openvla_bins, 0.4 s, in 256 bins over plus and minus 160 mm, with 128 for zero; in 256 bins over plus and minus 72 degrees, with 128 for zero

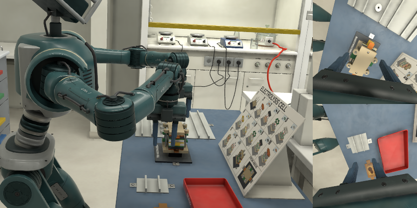R 23 112 1191, -6 96 29, 100 5 5, 42. L 69 40 1518, -6 95 29, 96 -3 28, 90. Base. Camera 619, 5 -96 -29

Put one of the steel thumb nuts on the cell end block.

128 128 128 128 128 128 97 115 113 194 132 67 110 97 128 128 128
